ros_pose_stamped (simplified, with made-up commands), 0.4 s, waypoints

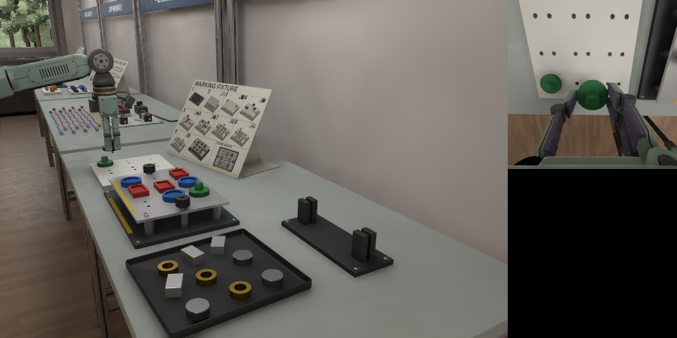R 630 249 977, 0 1 -100, -17 -99 -1, 50. Base. Camera 179 -1015 1305, 59 74 -31, 78 -63 0
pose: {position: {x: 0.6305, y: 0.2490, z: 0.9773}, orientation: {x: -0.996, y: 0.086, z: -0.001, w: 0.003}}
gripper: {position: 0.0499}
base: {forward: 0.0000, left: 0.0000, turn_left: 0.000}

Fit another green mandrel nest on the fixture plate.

pose: {position: {x: 0.6456, y: 0.1032, z: 0.9856}, orientation: {x: -0.996, y: 0.087, z: 0.000, w: 0.002}}
gripper: {position: 0.0401}
base: {forward: 0.0001, left: -0.0002, turn_left: 0.000}
